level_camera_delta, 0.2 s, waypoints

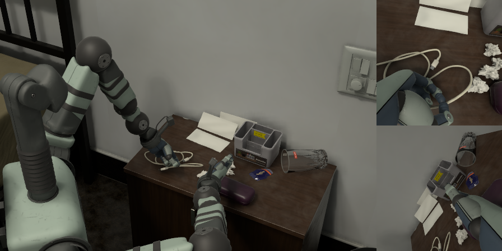R 54 1029 1193, -44 -7 90, 78 47 41, 25, tips 46 87 63, 22 121 81, 4 129 86, -15 122 82. L -28 1135 1259, 59 59 -54, -6 -64 -77, 0, tips 15 -31 91, 17 -42 92, 5 -37 57, -8 -35 50. Camera 1171, 0 61 79, 100 0 0

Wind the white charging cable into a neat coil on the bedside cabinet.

R500500500500500500499t500500500i500500500m500499499r499500500 L500495499484494502500t499497499i500503498m500500500r500500500
